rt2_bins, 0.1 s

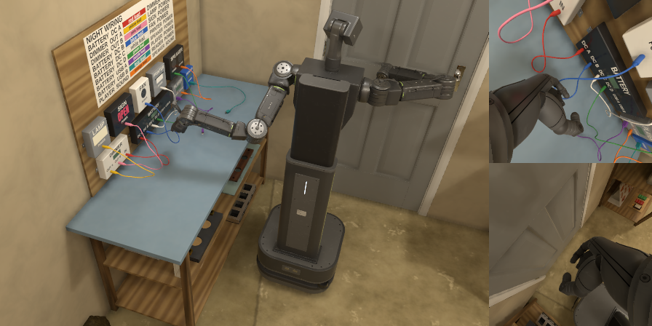R 463 -188 944, 34 62 -71, 21 -78 -59, 12, tips 14 22 91, 14 56 92, 5 37 63, -8 34 56, -18 33 50. L -159 642 948, 87 38 -32, 47 -41 78, 19, tips 14 -17 91, 14 -62 91, 5 -36 62, -8 -34 56, -18 -33 50. Base. Camera -1674 -212 2120, 73 25 -64, 34 -94 3

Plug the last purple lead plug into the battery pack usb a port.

0 128 128 128 128 128 128 218 128 128 128 128 128 128 128 128 128 128 128 128 128 128 128 117 133 122 119 123 148 193 128 128 128 128 128 128 128 128 128 128 128 128 128 128 128 128 128 128
